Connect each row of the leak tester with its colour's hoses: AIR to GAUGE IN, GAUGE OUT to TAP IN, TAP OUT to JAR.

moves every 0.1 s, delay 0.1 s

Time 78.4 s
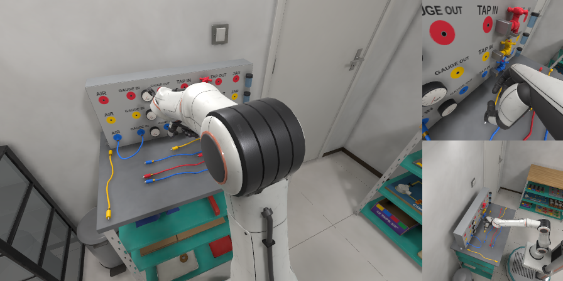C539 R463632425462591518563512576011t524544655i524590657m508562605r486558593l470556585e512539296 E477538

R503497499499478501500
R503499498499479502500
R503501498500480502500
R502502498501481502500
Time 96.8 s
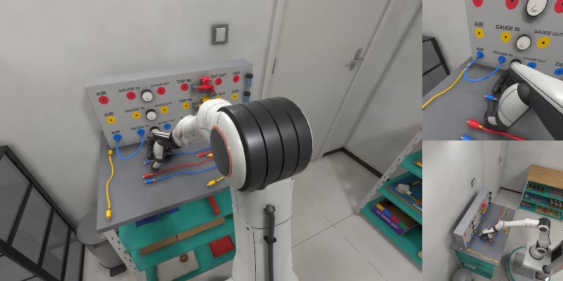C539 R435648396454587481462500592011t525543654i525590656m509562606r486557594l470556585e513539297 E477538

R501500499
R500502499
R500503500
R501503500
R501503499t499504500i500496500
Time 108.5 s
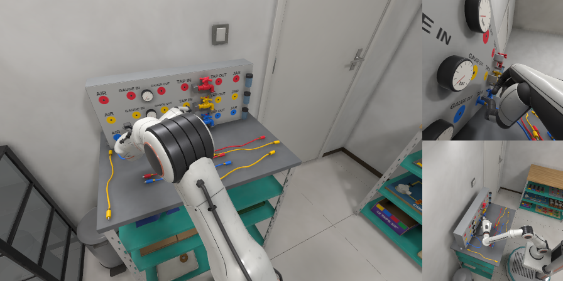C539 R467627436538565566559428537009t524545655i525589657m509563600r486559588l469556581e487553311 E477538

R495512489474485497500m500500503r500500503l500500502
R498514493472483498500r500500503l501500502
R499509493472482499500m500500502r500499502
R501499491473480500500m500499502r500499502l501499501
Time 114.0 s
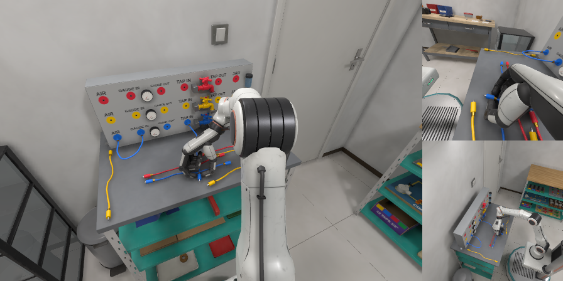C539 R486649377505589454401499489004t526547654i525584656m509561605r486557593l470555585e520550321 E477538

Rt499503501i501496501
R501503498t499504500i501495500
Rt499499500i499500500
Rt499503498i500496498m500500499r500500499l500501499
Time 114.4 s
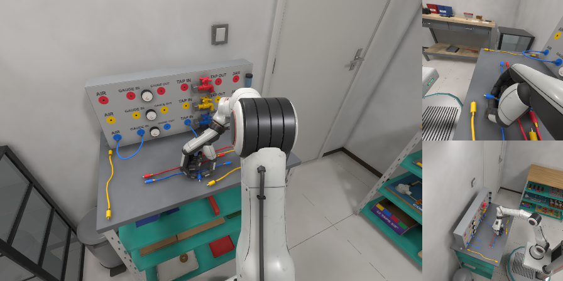C539 R486649377505589455401499489001t525549654i526580657m509561605r486557593l470555585e520550321 E477538

R501503499t500508496i501492495m500500495r500500496l501500496
Rt501513495i502489494l501501496
Rm500500495r500500496l501501496
Ri502489495m500500495r500500496l501501496
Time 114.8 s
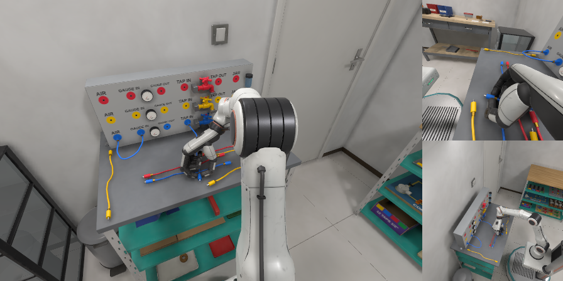C539 R486649377505589454401499489000t526550653i526579655m509562600r486557589l470556580e520550321 E477538

Rr500501496
Rm500500496r500501496l500501497
Rm500500496r500501496l500501497
R500501499500501500500
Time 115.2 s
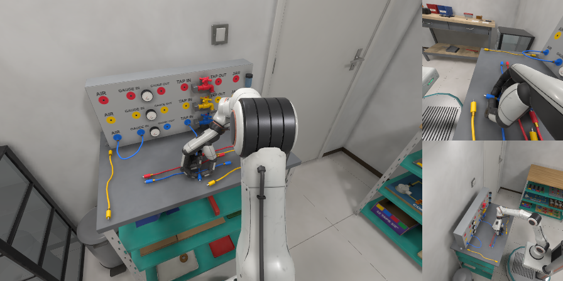C539 R486649377504589454401499489000t526550653i526579655m509562594r486558584l470558576e520550321 E477538

R496491498501505501500m500501496r499501496l500501497
R491480498501510503500
R485472498502516505500
R481473500503521506500m500501498r500502499l500501499
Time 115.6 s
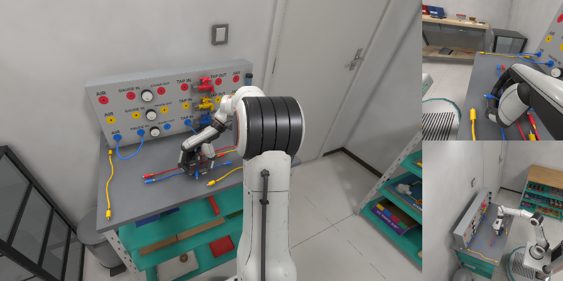C539 R482642376495590456400496503000t525550653i526579656m509563590r486559580l469559573e521546314 E477538

R476475502503524506500
R473478504503526505500
R470483506503526504500
R469489508504526502500
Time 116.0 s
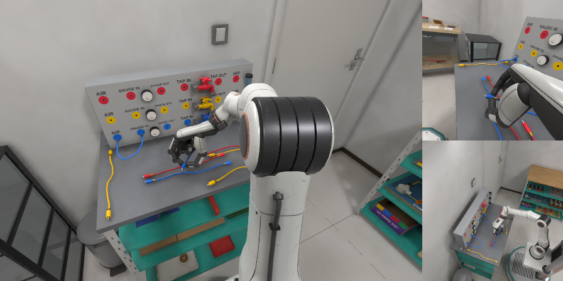C539 R469633379474590465409489539000t525550653i526579656m509564589r486560580l469559572e522539299 E477538

R469494509503527500500
R471497510502527498500
R474500512501527497500
R478501514501526496500
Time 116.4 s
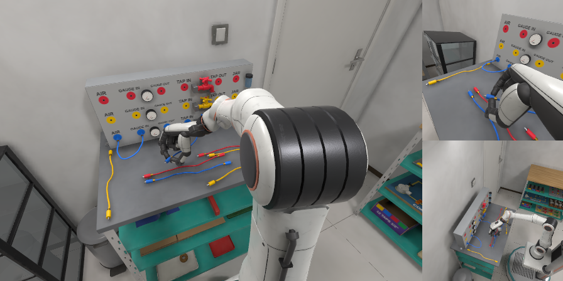C539 R456632385466591477430491571000t525550653i526579656m509564589r486561580l469559572e520536286 E477538

R483499515500525496500
R487497516499524497500
R489496517499522498500
R491495517500520498500
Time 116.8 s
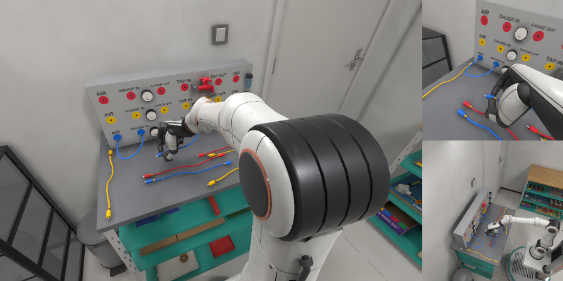C539 R450632392464592486458497591000t525550653i526579656m509564589r486561580l469559572e520536281 E477538

R492495515500518499500
R493496514500517500500
R494498513500516500500
R495498512500515500500
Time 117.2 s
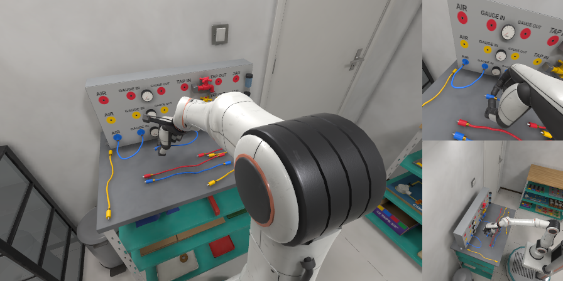C539 R446631399462592495483499599000t525550653i526579656m509564589r486561580l469559572e519536281 E477538

R496500511499514500500
R498501511499514500500
R499502512500514500500
R499500513500515501500
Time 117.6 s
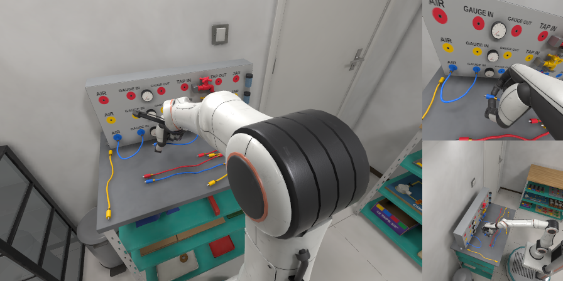C539 R445631404461592501503500600000t525550653i526579656m509564589r486561580l469559572e517536284 E477538

R500501514500516501500
R500501515500517502500
R500501517500520503500
R501501519500523503500
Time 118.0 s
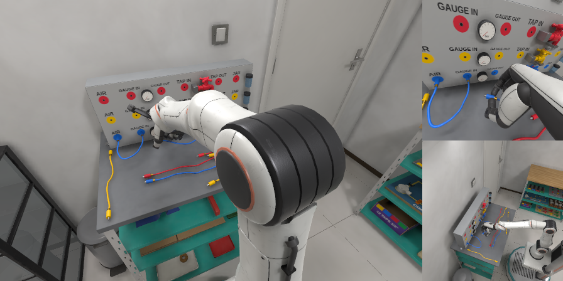C539 R444632411459591510529502596000t525550653i526579656m509564589r486561580l469559572e513537288 E477538

R502502519499525504500
R504503518496525505500
R505506515494525506500
R506507513493524507500
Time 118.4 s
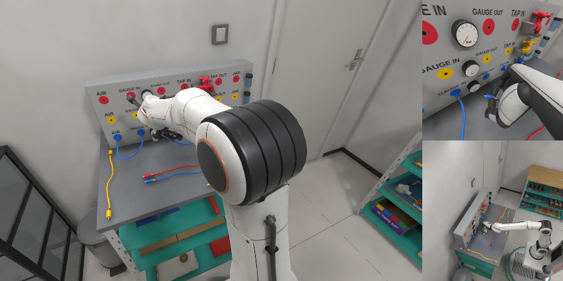C539 R445634420458589520561511579000t525550653i526579656m509564589r486561580l469559572e508539295 E477538

R506508514491523509500
R508507515490521512500
R508505516491518513500
R508503516492515513500
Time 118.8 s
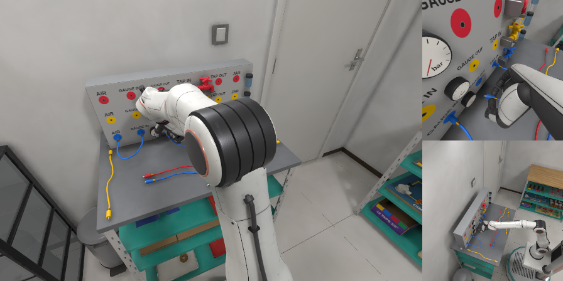C539 R447637426451584523579531553000t525550653i526579656m509564589r486561580l469559572e504543304 E477538

R507502514493513512500
R506501510495510510500
R504500506496507508500
R503499504497504505500
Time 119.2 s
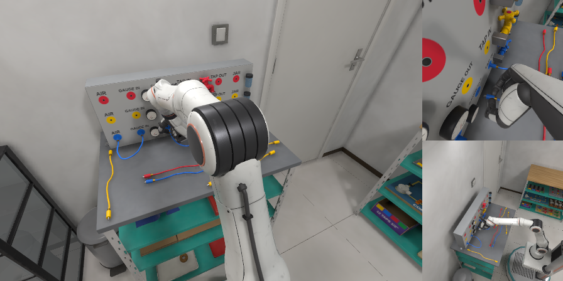C539 R449637432442578524580548536000t525550653i526579656m509564589r486561580l469559572e504545309 E477538

R503499502499502503500
Rt502510497i502490495r499501499
R501499499500500500500t501506498i501494497l500500499
Rt501504499i501496498
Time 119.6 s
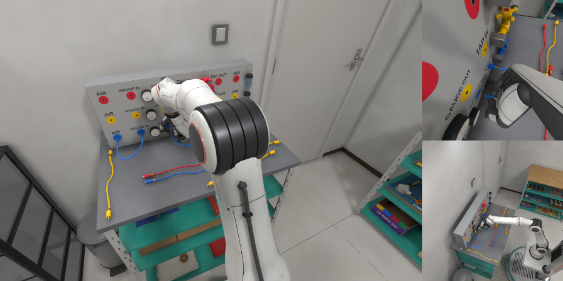C539 R450637432441577524579550534000t525550654i526579656m509564589r485561579l468560572e505546310 E477538

hold
Rl501500500
R500499500
hold
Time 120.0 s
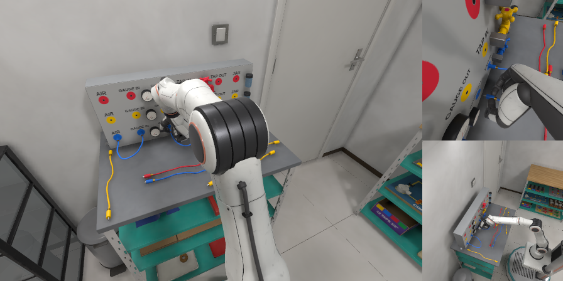C539 R449637432441577524579550534000t525550654i526579656m509564589r485561579l468560572e505546310 E477538

hold
R501499499
Rt501506498i501494497m500500501l501500501
R498499503502503501500t502510496i502490495r500500501
R495499507503505502500t502511495i502489494
R495500507t502512495i502488494
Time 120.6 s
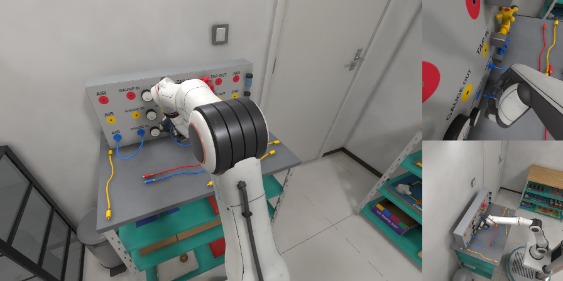C539 R449637434441576527580550533000t526550654i527579656m509564590r485561580l469560572e504546311 E477538

R497499506m500500499r500500499
R499498504
R499499503
R500499502500501500500
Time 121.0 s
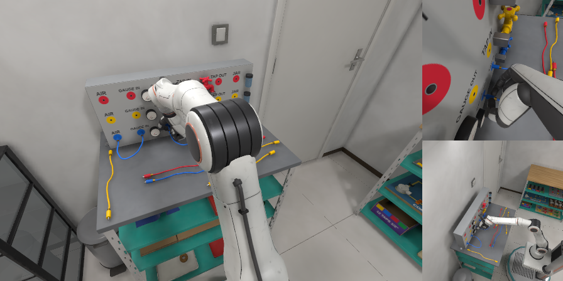C539 R447637436441575528580551532000t526550654i526579656m509564589r486561580l469560573e503547312 E477538

R500499502500502500500t502515493i502486492
R499498502499503500500t503517492i503484491
R497498501499503500500t504520490i504481489
R498498501499502500500t504522489i504479488
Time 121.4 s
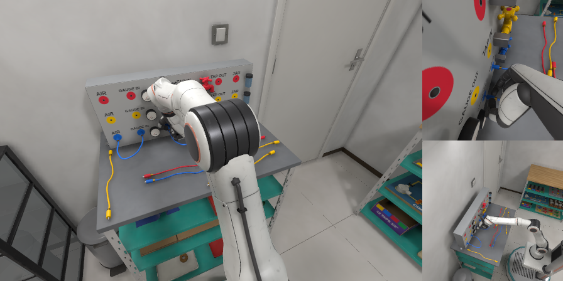C539 R447637437442576530581551529000t525551654i526578656m509564589r486561580l469560572e502548313 E477538

R499498502499502500500t505524487i505477485
Rt505525486i505476484
Ri505476485
hold
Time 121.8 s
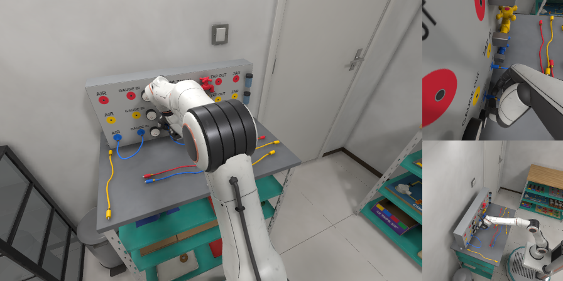C539 R446637437443576530582551526000t524551654i526578656m509564589r486561580l469560572e502549314 E477538

hold
R499499502
R499499503501499500500
R498499505
R497498506500501500500
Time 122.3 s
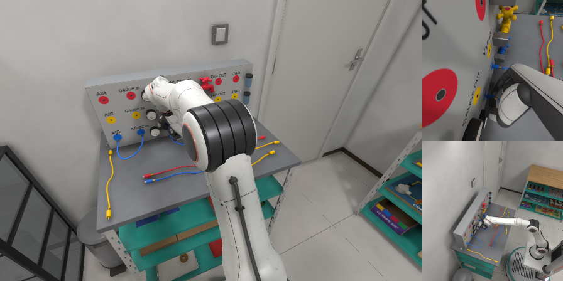C539 R446637437443576531582551527000t524551654i526578656m509564589r486561580l469560572e501549314 E477538

R496498507499502500500
R495499508499502500500t504525487
R495500509
R497500507501497500500
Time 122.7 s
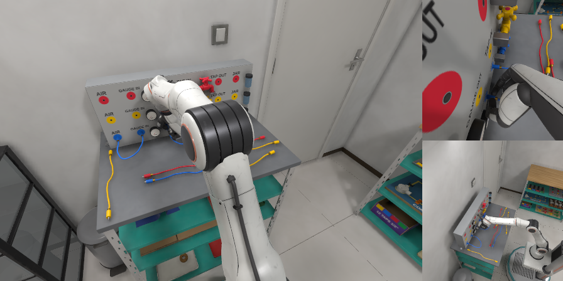C539 R446637439444576531583551523000t523552654i526578656m509564589r486561580l469560572e500550316 E477538

R498499506503494500500
hold
hold
R500499501501497500500t505522489i505479488
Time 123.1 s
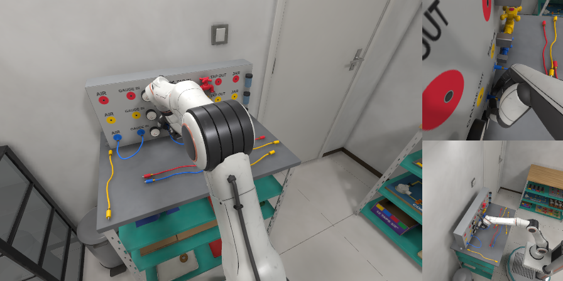C539 R446637439442576531581551528000t522552654i526578656m509564589r486561580l469560572e501549315 E477538

R502500498501496500500t502509496i502491496
R502500498t499500500i500499500
R501500498500498500500t499499500i500501500
Rt499499499i500502499
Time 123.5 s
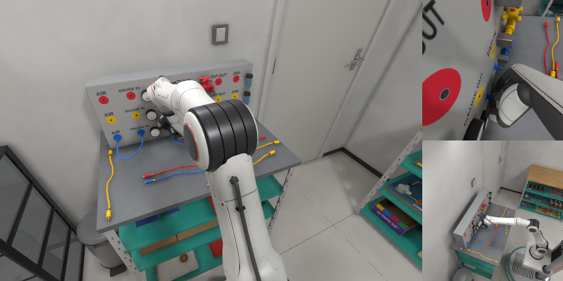C539 R446637438441575530580550531000t523550655i526579656m509564589r486561580l469560572e502548314 E477538

Rt500499499i500502499
Rt499498499
Ri499502501
hold
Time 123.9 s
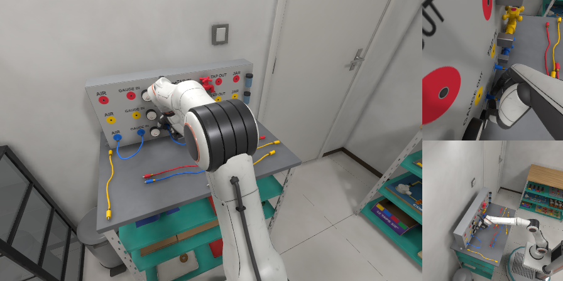C539 R446638438441575529580551532004t522547654i526582656m509564589r486561580l469560572e502548314 E477538

R502497499
R505493497t501501501i500502500m500498507r500497504l501497504
R510488494t502502501m500499508r501496506l500498504
R516478489m499501510r500498509l501498508
